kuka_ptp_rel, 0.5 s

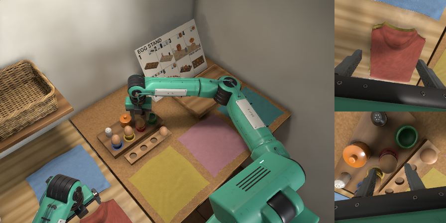R joints 91 28 -84 79 -91 97 -84, 683 -144 125, 0 0 -100, -71 -71 0, 56. L joints 95 60 -80 121 100 -101 61, 477 281 169, -1 0 -100, 0 -100 0, 110. Torso joints 524. Base. Camera 90 266 1070, 44 -43 -79, -69 -72 1

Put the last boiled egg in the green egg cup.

R: PTP_REL {A1 -1.49, A2 10.76, A3 0.44, A4 15.39, A5 0.57, A6 -0.34, A7 4.59}
L: PTP_REL {A1 -0.63, A2 0.19, A3 -0.34, A4 0.25, A5 -0.70, A6 0.63, A7 -0.10}
SET_torso({t1 6.6})
